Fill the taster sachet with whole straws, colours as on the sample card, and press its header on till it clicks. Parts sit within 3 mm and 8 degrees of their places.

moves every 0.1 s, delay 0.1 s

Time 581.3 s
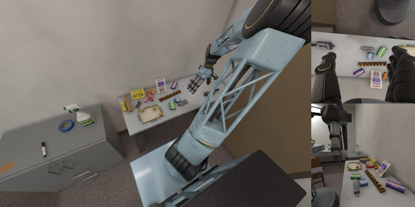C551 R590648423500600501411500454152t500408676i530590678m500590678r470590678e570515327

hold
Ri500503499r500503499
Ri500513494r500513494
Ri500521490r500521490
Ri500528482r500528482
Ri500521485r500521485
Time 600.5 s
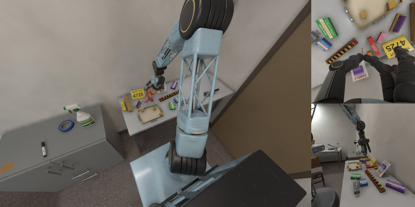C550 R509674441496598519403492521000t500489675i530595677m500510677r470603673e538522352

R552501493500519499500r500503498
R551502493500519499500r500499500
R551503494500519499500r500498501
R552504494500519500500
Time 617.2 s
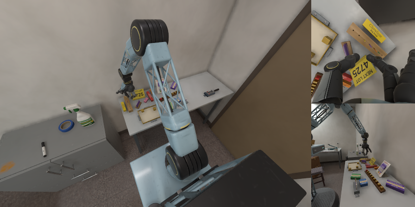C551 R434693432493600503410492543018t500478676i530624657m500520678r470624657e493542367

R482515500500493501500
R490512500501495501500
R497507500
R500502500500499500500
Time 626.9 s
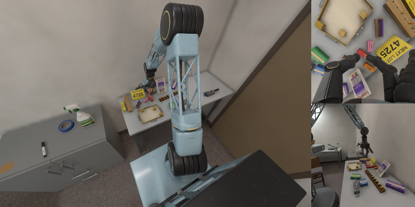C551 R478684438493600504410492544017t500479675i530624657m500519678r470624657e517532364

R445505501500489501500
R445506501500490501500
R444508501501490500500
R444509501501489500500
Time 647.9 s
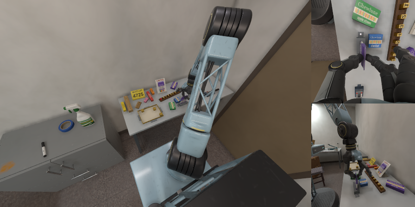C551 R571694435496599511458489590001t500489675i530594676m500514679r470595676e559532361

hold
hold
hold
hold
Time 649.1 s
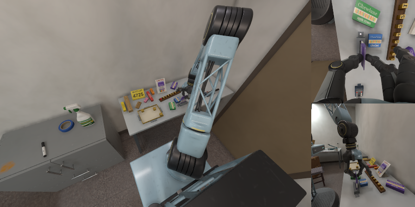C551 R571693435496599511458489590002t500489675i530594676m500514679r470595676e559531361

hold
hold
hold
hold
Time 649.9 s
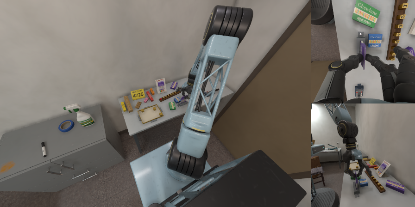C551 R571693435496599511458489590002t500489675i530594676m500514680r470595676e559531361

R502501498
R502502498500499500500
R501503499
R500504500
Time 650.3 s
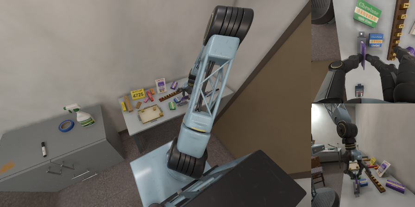C551 R572694435496599511457489590002t500489675i530594676m500514680r470595676e559532361

R500504501
hold
hold
hold
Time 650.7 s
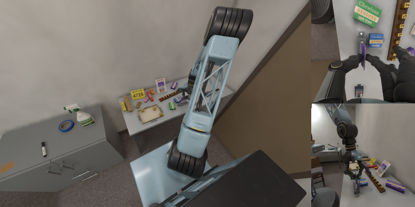C550 R572695435496599511457489590001t500489674i530594676m500514680r470595676e560532361

R500500500
R500498500
R500498500
hold
hold
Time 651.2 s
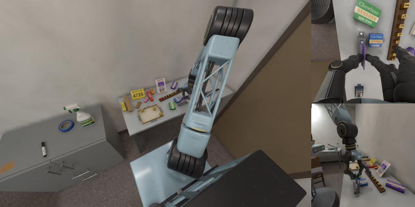C551 R572694435496599511457489590002t500489675i530594676m500514680r470595676e559532361

Rt500511495m500479491
hold
hold
hold
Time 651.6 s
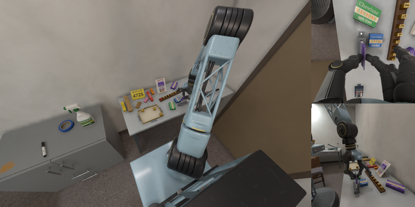C551 R572694435496599511457489590001t500489675i530594676m500514680r470595676e559532361

R499500500
R499501500500501500500
R500502500
R500503500
R500504500
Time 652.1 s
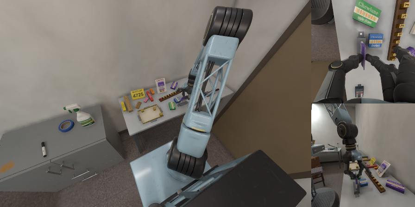C551 R572695435496599511458489590001t500489675i530594676m500514680r470595676e559532361

hold
hold
hold
R500502500
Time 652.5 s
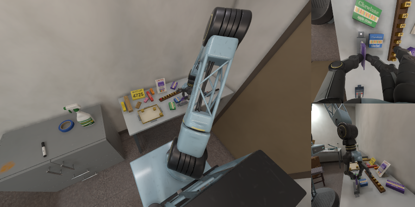C551 R572696435496599511458489590001t500489675i530594676m500514680r470595676e559532362

R500504499
R500505499
R500504499
hold
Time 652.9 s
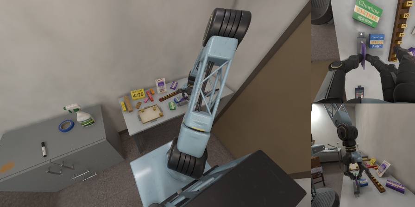C551 R572697435496599511458489590001t500489675i530594676m500514680r470595676e560533363

R500501500
hold
hold
R500501500t500506497m500490496
R500502500t500499500m500499500
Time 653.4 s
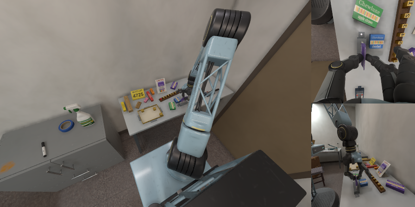C551 R572698435496599511458489590002t500489675i530594676m500514680r470595676e560534363

R500502500m500501500
Rt500499500
R500498500t500499500m500500499
R500494500t500498500i500502499m500501499r500502499
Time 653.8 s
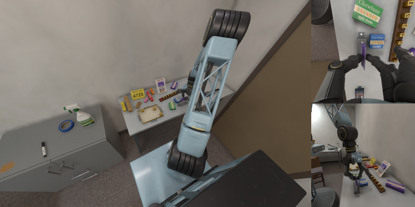C551 R572698435496599511458489590005t500488674i530594676m500516680r470595676e560534363

R500486500t500494500i500504498m500504499r500504498
R500478500t500489501i500514493m500507499r500515492
R500469500t500487501i500522488m500509499r500520488
R500463500t500486501i500520488m500509499r500520488
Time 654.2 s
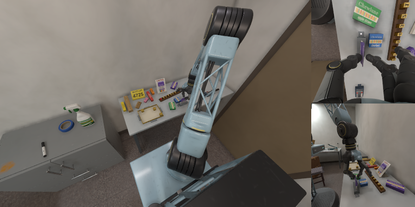C551 R572691435496599511458488590016t500481675i530602672m500520679r470603672e558529358

R500460500t500487500i500515490m500510499r500516489
R499462499t500489500i500510492m500509499r500510492
R499468500t500493500r500505495
R500476500i500503497
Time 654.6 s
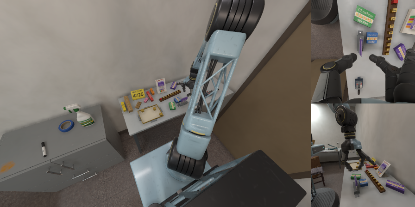C551 R572676435496599511458488590040t500467676i530622659m500531678r470622660e555522349

R501487501i500503497m500501500r500505496
Rr500505496
R500500500i500505496
Rr500503497
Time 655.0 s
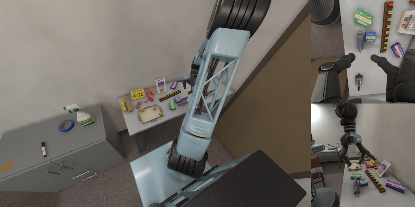C551 R572671435496599511458489590045t500465676i530622660m500533678r470623659e554521347

Ri500503497
hold
hold
hold
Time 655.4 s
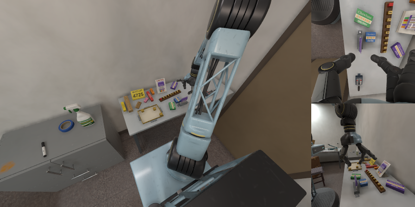C551 R572671435496599511458489590045t500465676i530625656m500533678r470624657e554521347

hold
hold
hold
hold
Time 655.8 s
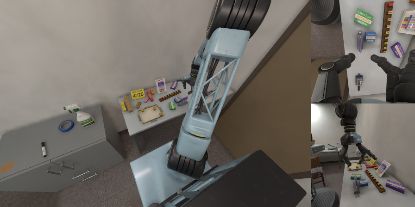C551 R572671435496599511458489590045t500465676i530625656m500533678r470624657e554521347

hold
hold
hold
hold
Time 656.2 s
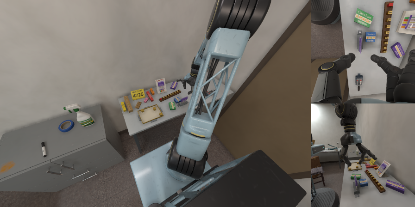C551 R572671435496599511458489590045t500465676i530625656m500533678r470624657e554521347

hold
hold
hold
hold
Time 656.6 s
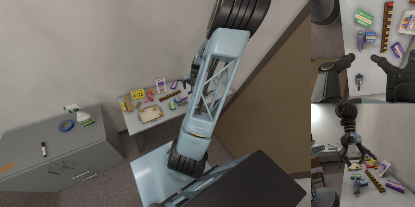C551 R572671435496599511458489590045t500465676i530625656m500533678r470624657e554521347

done
